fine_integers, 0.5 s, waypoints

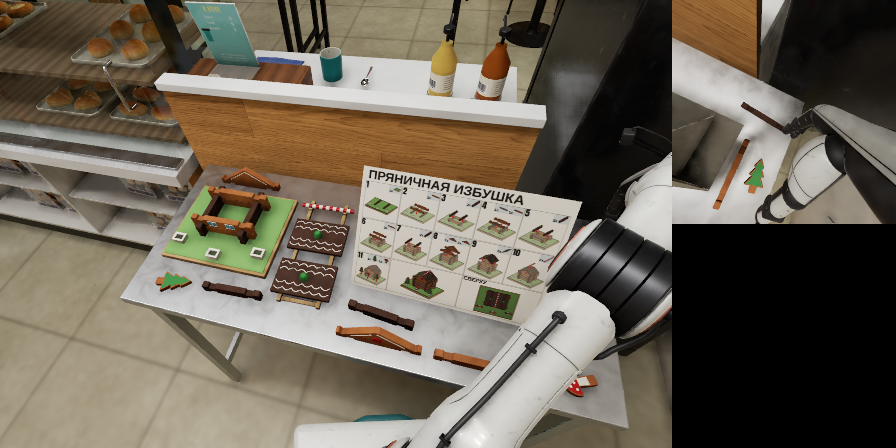R 485 -486 141, -52 31 -79, 71 -36 -61, 136, tips 21 -14 175, 33 146 178, 9 149 178, -14 57 93, -30 55 85. Base. Camera 60 41 837, 60 6 -80, -2 -100 -9
48488,-48558,14078,-21747,-13085,4127,13630,2124,-1407,17542,3327,14560,17803,862,14910,17782,-1379,5695,9335,-3026,5544,8479,0,0,0

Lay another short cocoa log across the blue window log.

50136,-48029,13646,-22304,-13511,3163,9243,2145,1512,17646,3316,12402,17819,855,12584,17777,-1382,5693,9339,-2936,5479,8413,8,-12,-1
